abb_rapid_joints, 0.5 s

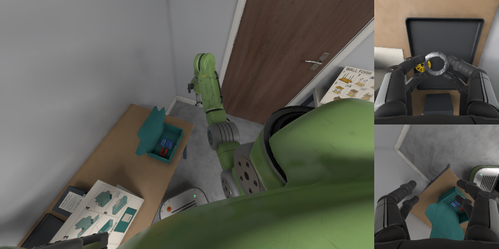R joints 13 -1 73 43 136 130 -59, 581 -297 287, 21 0 -98, -98 0 -21, 80, tips 19 -48 147, 18 48 146, -18 48 146, -18 -48 146. L joints 78 12 41 36 145 107 -68, 184 688 89, -1 2 -100, 72 70 1, 42, tips 19 28 146, 18 -30 146, -18 -23 146, -18 21 146. Torso joints 835. Base. Camera 94 -23 867, 48 -22 -85, -41 -91 0
T_ROB_R: MoveAbsJ [13.0,-1.3,73.3,43.2,136.0,129.8,-59.1], vmax, fine, tool0;
T_ROB_R: g_MoveTo 80.3;
T_ROB_R: Set_thumb [18.8,-48.0,146.9];
T_ROB_R: Set_index [18.4,48.3,146.5];
T_ROB_R: Set_middle [-18.4,48.3,146.1];
T_ROB_R: Set_ring [-18.4,-48.0,146.3];
T_ROB_L: MoveAbsJ [77.9,11.8,41.0,36.3,145.5,106.9,-67.6], vmax, fine, tool0;
T_ROB_L: g_MoveTo 42.5;
T_ROB_L: Set_thumb [18.7,28.3,146.3];
T_ROB_L: Set_index [18.4,-30.2,146.4];
T_ROB_L: Set_middle [-18.4,-23.0,145.8];
T_ROB_L: Set_ring [-18.4,21.1,145.7];
Set_torso [834.8];
Set_base [0.0,0.0,0.0];

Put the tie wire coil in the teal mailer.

T_ROB_R: MoveAbsJ [13.0,-1.5,73.5,43.3,136.0,129.9,-59.1], vmax, fine, tool0;
T_ROB_R: g_MoveTo 80.0;
T_ROB_R: Set_thumb [19.0,-47.3,147.1];
T_ROB_R: Set_index [18.4,47.6,146.5];
T_ROB_R: Set_middle [-18.4,48.2,146.1];
T_ROB_R: Set_ring [-18.4,-48.1,146.4];
T_ROB_L: MoveAbsJ [59.7,-6.0,56.3,49.0,137.2,122.9,-58.0], vmax, fine, tool0;
T_ROB_L: g_MoveTo 27.7;
T_ROB_L: Set_thumb [18.6,16.9,143.4];
T_ROB_L: Set_index [18.4,-12.5,141.4];
T_ROB_L: Set_middle [-18.4,-12.1,142.7];
T_ROB_L: Set_ring [-18.4,9.3,141.8];
Set_base [0.1,-0.1,0.0];
